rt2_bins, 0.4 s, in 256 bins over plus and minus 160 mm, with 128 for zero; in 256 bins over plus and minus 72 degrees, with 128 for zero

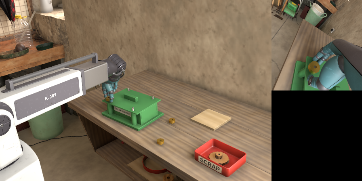R 688 143 103, 0 0 -100, 48 88 0, 37, tips 15 22 122, 24 73 123, 6 74 123, -8 31 78, -18 32 70. Base. Camera -258 -791 743, 70 57 -42, 60 -79 -7

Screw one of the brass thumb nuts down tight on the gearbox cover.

0 136 107 128 128 128 128 155 128 128 128 128 128 128 128 128 128 128 128 128 128 128 128 128 128 128
